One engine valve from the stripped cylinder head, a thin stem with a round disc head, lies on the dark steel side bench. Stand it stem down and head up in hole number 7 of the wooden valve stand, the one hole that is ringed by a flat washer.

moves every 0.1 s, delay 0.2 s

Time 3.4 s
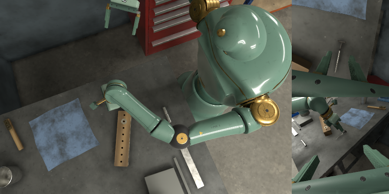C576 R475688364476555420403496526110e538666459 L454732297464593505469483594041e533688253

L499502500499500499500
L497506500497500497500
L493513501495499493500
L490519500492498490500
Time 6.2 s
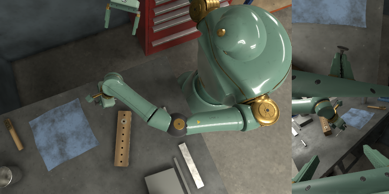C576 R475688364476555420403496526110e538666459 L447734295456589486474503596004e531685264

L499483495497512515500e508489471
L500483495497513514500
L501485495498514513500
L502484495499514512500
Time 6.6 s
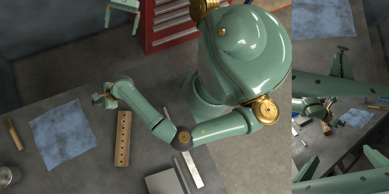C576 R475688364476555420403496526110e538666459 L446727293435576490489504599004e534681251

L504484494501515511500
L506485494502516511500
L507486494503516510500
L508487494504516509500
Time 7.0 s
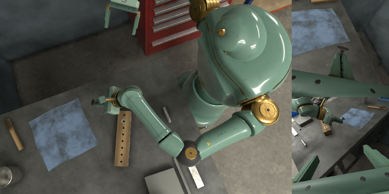C576 R475688364476555420403496526110e538666459 L447721291423564505509504599004e539683238

L509487493504517508500
L511488493506517508500
L512489492507517507500
L514490492508516506500
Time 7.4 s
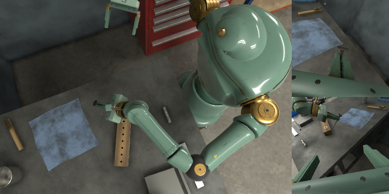C576 R475688364476555420403496526110e538666459 L451716288419553527533501595004e547687226

L515489492510516506500
L518491491511515507500
L519490489512513508500
L521491488513510509500
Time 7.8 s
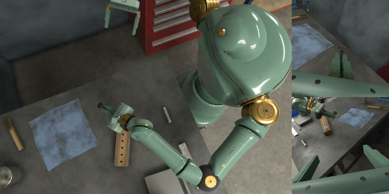C576 R475688364476555420403496526110e538666459 L457712285424540551553493584004e556691217

L522493487514507510500
L522496487513502512500
L520498487510496513500
L518499490507492514500e525510491
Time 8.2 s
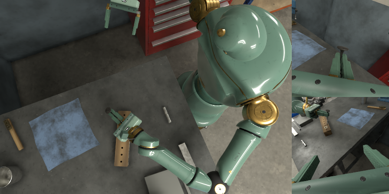C576 R475688364476555420403496526110e538666459 L466708280427519566564487575004e567700210

L516499494504491514500e515483488
L513501495502489513500e507471489
L509504492500486511500
L506506493499488509500
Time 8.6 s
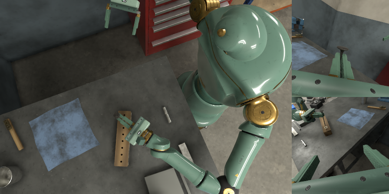C576 R475688364476555420403496526110e538666459 L473708276418498558558492581004e577704206

L504508496498492506500
L502507498499496504500
L501505500500498502500
hold
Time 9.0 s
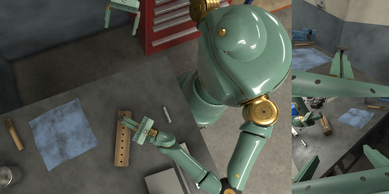C576 R475688363476555420403496526110e538666459 L475711273411489545545500589004e578700204

hold
L501500500
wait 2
L500501500499500499500
L500504500
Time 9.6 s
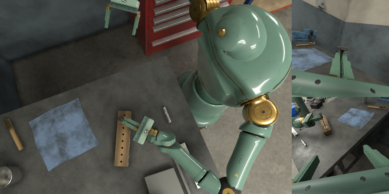C576 R475688364476555420403496526110e538666459 L475712273411488544544500590004e579702204

L500505500
L500505501
L500505500
L501505500
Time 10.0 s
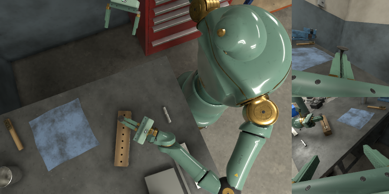C576 R475688364476555420403496526110e538666459 L475714273411490544544500590004e578702205

L501505500
L500505500
L500505500
L501505500
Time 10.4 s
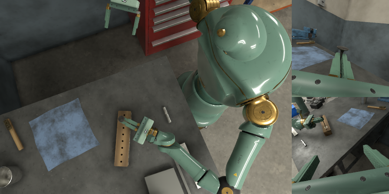C576 R475688363476555420403496526110e538666459 L475716273411489544544500590004e578703205

L501505500
L500505500
L500505501
L501505501
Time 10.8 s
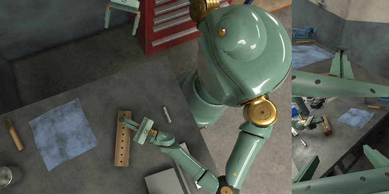C576 R475688364476555420403496526110e538666459 L475719273411489544545500590004e579705205

L501505500
L500505500
L500505500e498499501
L501505500
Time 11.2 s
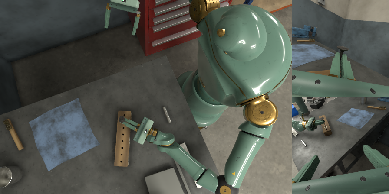C576 R475688364476555420403496526110e538666459 L475721273411489544544500590004e579707206

L501505500
L500505500
L500505500
L501499500
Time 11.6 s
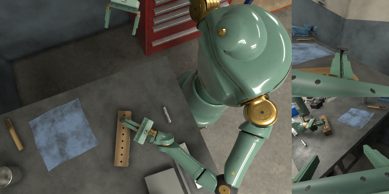C576 R475688364476555420403496526110e538665459 L475723273411489544545500589004e578707206

hold
hold
hold
hold
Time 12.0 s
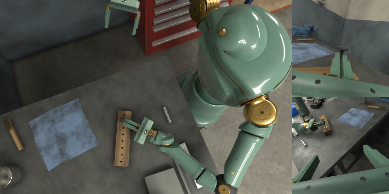C576 R475688364476555420403496526110e538665459 L475724273411489544545501590004e578707206

L500500500
L500500500500500500540
L500500500500500500540
L500499500500500500540
L501499500500500500511
hold
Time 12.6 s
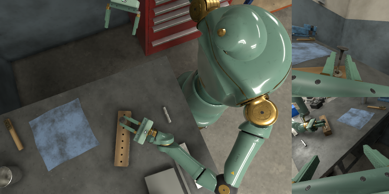C576 R475688364476555420403496526110e538665459 L475724273411490544545500590039e578707206

L504498498
L509495496
L514486494
L518476493
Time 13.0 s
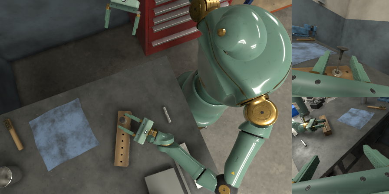C576 R475688364476555420403496526110e538665459 L476724273411490544545500590050e579707206

L517465493
L515459494
L511463496
L508473497
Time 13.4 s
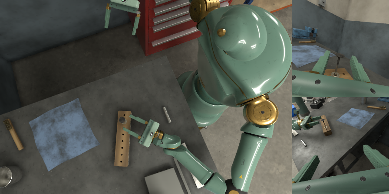C576 R475688363476555420403496526110e538665459 L481717270411490544544500590050e585702202

L504485498
L502494500
hold
hold
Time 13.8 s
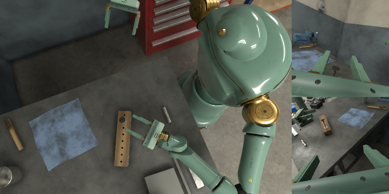C576 R475688364476555420403496526110e538665459 L485703268411490544544500590050e590695200

hold
hold
hold
hold
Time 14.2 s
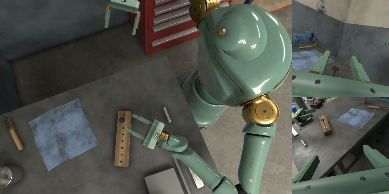C576 R475688363476555420403496526110e538665459 L485703268411490544544500590050e590695200

hold
hold
hold
hold
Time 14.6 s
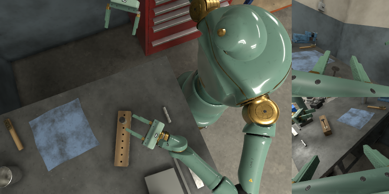C576 R475688363476555420403496526110e538665459 L485703268411490544544500590050e590695200

done
